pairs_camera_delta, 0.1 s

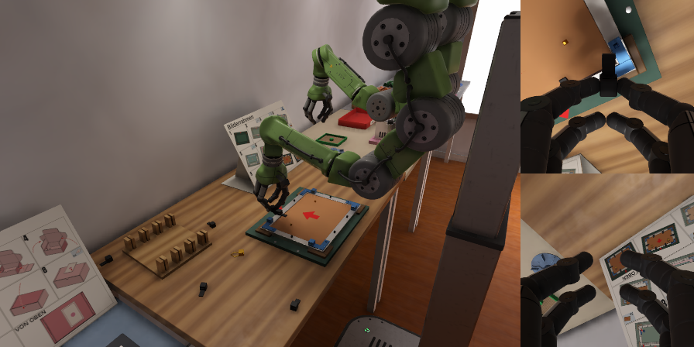R 236 -229 1422, 0 81 58, -95 19 -27, 24, tips 18 -20 147, 18 20 147, -18 20 146, -18 -20 146. L 32 95 1085, -2 85 53, -90 21 -37, 12, tips 18 15 147, 18 -13 146, -18 -9 144, -18 7 144. Base. Camera 668, -3 -90 -44

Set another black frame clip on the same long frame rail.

R: position x=+0 y=+0 z=+0 rotation rx=-0.1 ry=+0.0 rz=+0.0 grip=-1 thumb thumb_x=+0 thumb_y=-1 thumb_z=+0 index index_x=+0 index_y=+1 index_z=+0 middle middle_x=+0 middle_y=+0 middle_z=+0 ring ring_x=+0 ring_y=+0 ring_z=+0 | L: position x=+29 y=-21 z=+53 rotation rx=+0.1 ry=-10.3 rz=-5.6 grip=-12 thumb thumb_x=+0 thumb_y=-6 thumb_z=-2 index index_x=+1 index_y=+9 index_z=-3 middle middle_x=+0 middle_y=+2 middle_z=-1 ring ring_x=+0 ring_y=-2 ring_z=-1 | base forward=+0 left=+0 turn_left=+0.0
